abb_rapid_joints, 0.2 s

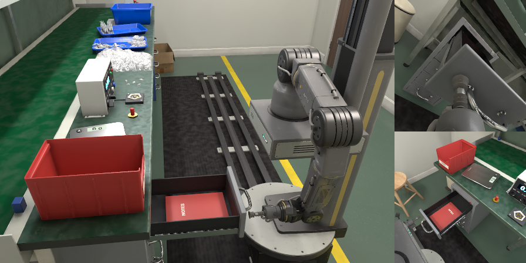R joints -85 91 3 106 85 -93 -42, 261 270 60, 100 0 -3, 2 -54 84, 40. Torso joints 358. Base. Camera 505 952 801, -10 -85 -52, -99 11 0
MoveAbsJ [-84.7,90.7,3.3,105.5,85.4,-93.3,-41.8], vmax, fine, tool0;
g_MoveTo 40.0;
Set_torso [357.5];
Set_base [0.0,0.0,0.0];

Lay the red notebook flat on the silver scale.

MoveAbsJ [-83.4,83.8,5.7,112.1,84.4,-90.2,-41.2], vmax, fine, tool0;
Set_base [0.0,0.2,0.0];
